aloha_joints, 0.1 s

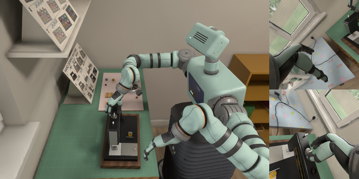R joints 90 33 -54 99 88 -103 86, 539 34 253, 0 0 -100, 91 42 0, 28, tips 13 19 104, 20 59 106, 6 60 105. L joints 14 93 31 125 122 -106 74, 414 363 343, 0 0 -100, -100 0 0, 81, tips 13 10 103, 18 -89 104, 3 -90 105. Torso joints 189. Base. Camera 604 809 966, -16 -79 -59, -98 18 3
[0.249, 1.627, 0.549, 2.190, 2.130, -1.857, 1.297, 1.00, 0.013, 0.010, 0.103, 0.018, -0.089, 0.104, 0.003, -0.090, 0.105, 1.573, 0.579, -0.948, 1.727, 1.538, -1.806, 1.505, 0.34, 0.013, 0.019, 0.104, 0.020, 0.059, 0.106, 0.006, 0.060, 0.105, 0.189, 0.000, 0.000, 0.000]

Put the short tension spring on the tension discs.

[0.250, 1.628, 0.548, 2.190, 2.129, -1.856, 1.297, 1.00, 0.013, 0.010, 0.103, 0.018, -0.089, 0.104, 0.003, -0.090, 0.105, 1.608, 0.590, -0.936, 1.716, 1.585, -1.826, 1.506, 0.45, 0.013, 0.015, 0.104, 0.020, 0.064, 0.105, 0.006, 0.064, 0.105, 0.189, 0.000, 0.000, 0.000]
